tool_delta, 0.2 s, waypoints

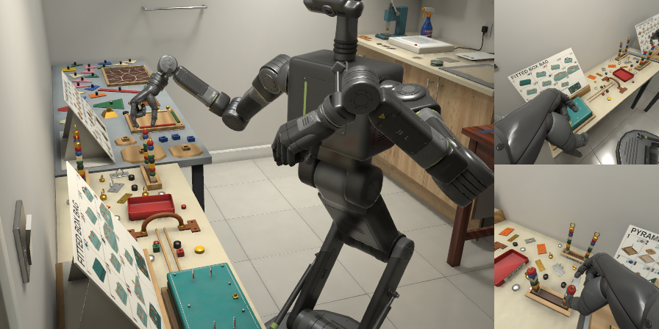R -349 636 1775, 12 92 -37, -94 -1 -34, 23, tips 15 20 124, 15 74 125, 7 43 68, -10 42 59, -22 41 53. L 104 451 1041, 0 92 39, 100 -2 6, 29, tips 15 -16 124, 15 -78 125, 6 -44 74, -10 -41 66, -22 -39 59. Base. Camera 826, 0 41 91, 100 -1 0

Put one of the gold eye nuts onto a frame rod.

R509500478500500500506t500496500i500503500m499501505r500499504l501499502 L500500500500500500501t500500500i500500500m500500500r500500500l500500500 B500500500
